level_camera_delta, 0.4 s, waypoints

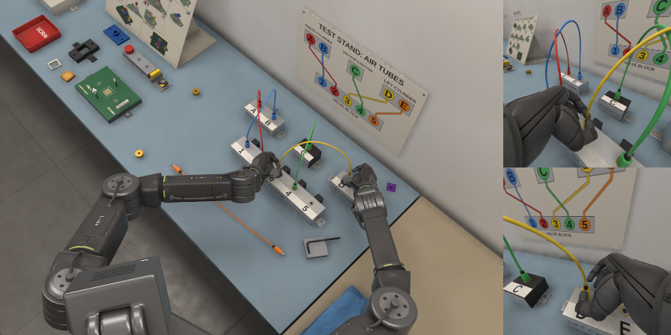R 263 1163 671, -46 73 50, 73 0 68, 10, tips 14 24 91, 14 56 92, 5 37 62, -9 34 56, -18 33 50. L 69 1165 694, 67 73 16, 23 0 -97, 0, tips 16 -30 90, 16 -45 92, 6 -38 54, -8 -35 48, -18 -35 44. Base. Camera 1235, -1 86 51, 100 1 0

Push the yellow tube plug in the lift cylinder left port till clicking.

R500501500500500500499t500500500i500500500m500500499l500500500 L501509500500500500500t500495498i500506498m500500500r500500500l500500500 B500500500
